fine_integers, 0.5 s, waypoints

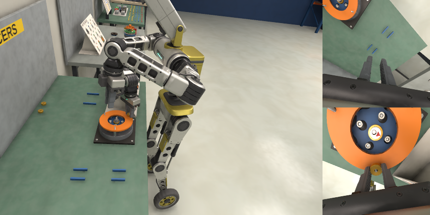R 294 125 95, -1 0 -100, 44 -90 0, 25. L 431 383 353, 12 3 -99, -24 97 0, 20. Base. Camera 511 1076 824, -32 -76 -56, -94 31 12
29382,12526,9481,30601,7087,-99,2532,43130,38332,35324,-3589,30016,236,2011,0,0,0

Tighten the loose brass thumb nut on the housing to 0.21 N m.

29528,12664,9577,29705,-10218,-5,1531,43131,38399,35292,-3591,30017,229,2011,-9,-6,1
